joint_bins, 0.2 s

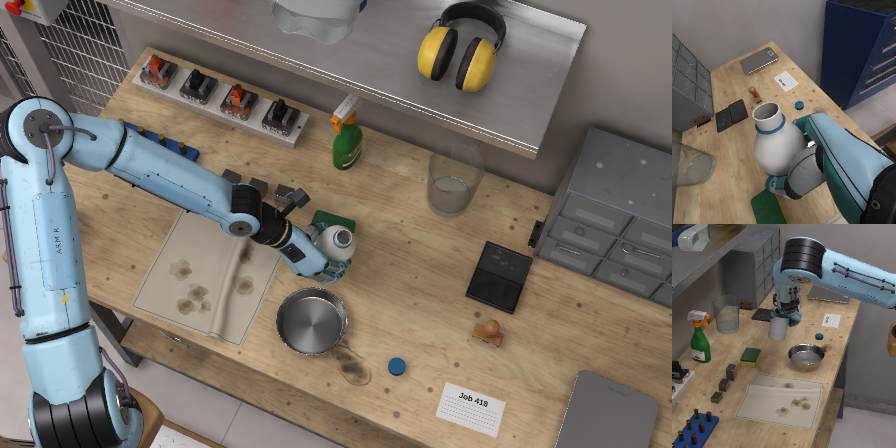R joints -40 60 -58 126 -114 -6 -89, 689 -257 195, 67 -28 -69, -61 -73 -30, 61, tips 15 9 124, 21 84 125, 4 87 125, -13 85 122, -27 77 109. Torso joints 853. Camera 69 -527 1621, 42 18 -89, 40 -91 0

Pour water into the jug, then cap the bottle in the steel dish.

103 163 113 141 127 109 151 123 128 128 128 128 128 128 128 128 128 128 128 128 128 128 128 128
